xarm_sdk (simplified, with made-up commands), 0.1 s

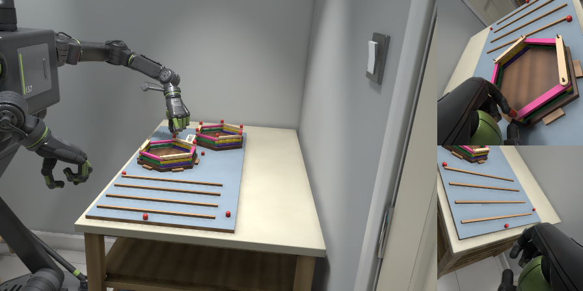R 350 -343 140, 1 0 -100, 76 65 1, 8, tips 18 30 107, 18 64 108, 7 43 74, -10 40 66, -21 39 60. L 453 291 73, 2 -2 -100, -51 86 -3, 7, tips 18 -30 106, 18 -61 106, 7 -44 73, -10 -40 65, -22 -39 59. Base. Camera 760 -1135 557, -9 94 -34, 99 11 5
right.set_servo_cartesian([350.1, -343.4, 140.1, 179.5, 0.1, 130.6])
right.set_gripper_position(74)
right.move_thumb(17.7, 30.1, 106.5)
right.move_index(17.8, 63.6, 108.0)
right.move_middle(6.5, 43.3, 74.1)
right.move_ring(-9.7, 39.9, 66.1)
right.move_little(-21.0, 39.1, 59.6)
left.set_servo_cartesian([452.9, 291.3, 73.0, -178.4, 0.3, -149.6])
left.set_gripper_position(65)
left.move_thumb(17.7, -30.2, 106.4)
left.move_index(18.2, -61.3, 105.8)
left.move_middle(6.7, -43.8, 73.2)
left.move_ring(-10.1, -40.0, 65.3)
left.move_little(-21.6, -39.1, 59.1)
base.move(0.0, 0.0, 0.0)

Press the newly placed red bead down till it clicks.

right.set_servo_cartesian([351.1, -342.4, 140.3, 179.6, 0.0, 130.6])
right.set_gripper_position(75)
right.move_thumb(17.7, 30.7, 105.8)
right.move_index(17.3, 62.8, 108.0)
right.move_middle(5.7, 43.3, 73.7)
right.move_little(-20.9, 39.3, 60.0)
left.set_servo_cartesian([449.5, 294.2, 73.9, -179.6, -0.2, -149.8])
left.set_gripper_position(97)
left.move_thumb(17.4, -30.8, 106.6)
left.move_index(16.6, -67.8, 112.9)
left.move_middle(6.7, -44.0, 72.8)
left.move_ring(-10.2, -39.9, 65.3)
left.move_little(-21.3, -38.9, 58.6)
base.move(0.0, 0.1, 0.0)
